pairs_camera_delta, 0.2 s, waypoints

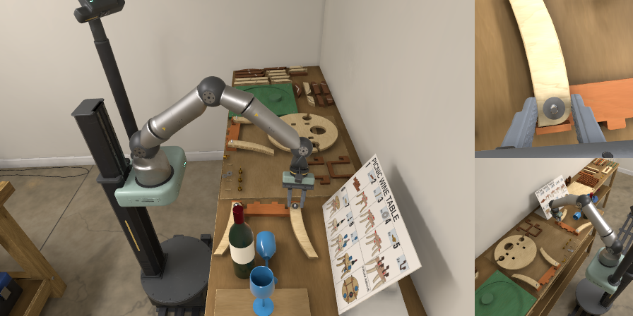R 219 172 1167, -3 93 36, -99 -7 10, 36. Base. Camera 929, -8 -78 -62

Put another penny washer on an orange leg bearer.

position x=+0 y=-14 z=-5 rotation rx=+0.2 ry=-0.3 rz=-0.1 | base forward=+0 left=+0 turn_left=+0.0
